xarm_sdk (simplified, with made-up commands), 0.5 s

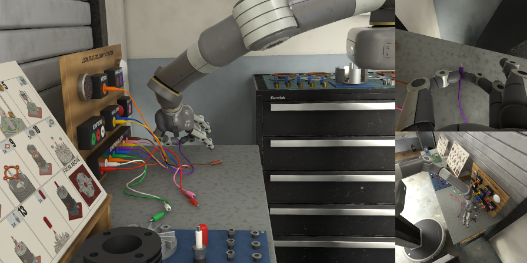R 639 -167 42, 8 -66 -75, -96 -25 12, 2, tips 0 -14 160, 30 94 176, 0 11 161, -30 95 176. Base. Camera 275 1131 411, 22 -94 -24, -97 -22 -3
arm.set_servo_cartesian([639.2, -167.3, 41.9, 171.0, -40.6, -69.4])
arm.set_gripper_position(12)
arm.move_thumb(0.0, -14.1, 159.6)
arm.move_index(30.3, 94.3, 176.3)
arm.move_middle(0.0, 11.3, 161.3)
arm.move_ring(-30.3, 95.3, 176.3)
base.move(0.0, 0.0, 0.0)

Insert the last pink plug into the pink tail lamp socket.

arm.set_servo_cartesian([571.5, -176.8, 43.1, 171.3, -40.6, -90.5])
arm.set_gripper_position(0)
arm.move_thumb(0.0, 10.3, 140.5)
arm.move_index(30.3, 95.1, 176.1)
arm.move_middle(0.0, -24.9, 130.8)
arm.move_ring(-30.3, 95.0, 175.6)
base.move(0.2, 0.0, 0.0)
